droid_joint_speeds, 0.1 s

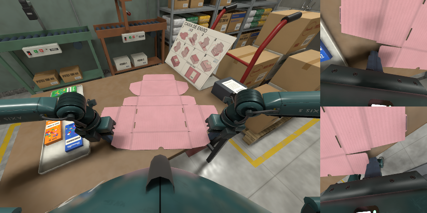R joints 104 60 -123 127 -98 58 -114, 366 -205 15, 9 17 -98, 3 -99 -17, 0. L joints 92 63 -109 130 -103 66 -109, 353 198 15, 9 -16 -98, 2 -99 16, 0. Torso joints 321. Base. Head 0 46. Camera 110 0 450, 70 0 -72, 0 -100 0

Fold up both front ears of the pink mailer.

[0.07, -0.15, 0.08, -0.07, 0.21, 0.16, 0.02, 1.00, 0.08, -0.07, 0.07, -0.06, 0.26, 0.10, -0.11, 1.00, 0.000, 0.000, 0.000, 0.00, 0.00, 0.00]
